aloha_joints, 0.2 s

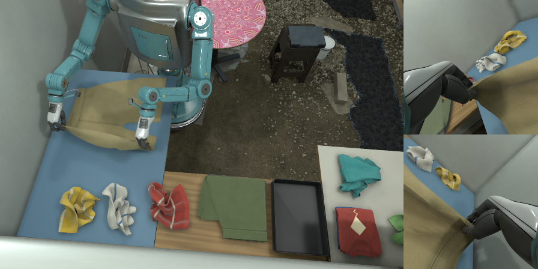R joints 42 22 -14 88 21 -63 9, 666 -271 91, 25 2 -97, 96 8 25, 1, tips 15 35 125, 21 51 126, 1 52 126. L joints 51 14 -35 100 -2 -88 43, 635 151 150, 25 5 -97, -95 -18 -25, 0, tips 17 -42 122, 16 -58 125, 4 -55 125. Torso joints 251. Base. Camera 965 506 1213, -39 -11 -92, -31 95 2
[0.887, 0.242, -0.608, 1.740, -0.028, -1.533, 0.757, 0.00, 0.017, -0.042, 0.122, 0.016, -0.058, 0.125, 0.004, -0.055, 0.125, 0.731, 0.386, -0.247, 1.538, 0.366, -1.095, 0.159, 0.02, 0.015, 0.035, 0.125, 0.021, 0.051, 0.126, 0.001, 0.052, 0.126, 0.251, 0.000, 0.000, 0.000]

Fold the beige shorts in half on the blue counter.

[0.888, 0.241, -0.607, 1.730, -0.026, -1.526, 0.756, 0.00, 0.019, -0.065, 0.111, 0.020, -0.038, 0.117, 0.005, -0.046, 0.120, 0.736, 0.382, -0.250, 1.527, 0.365, -1.090, 0.156, 0.00, 0.019, 0.067, 0.110, 0.018, 0.029, 0.114, 0.005, 0.040, 0.119, 0.251, -0.026, -0.006, 0.000]
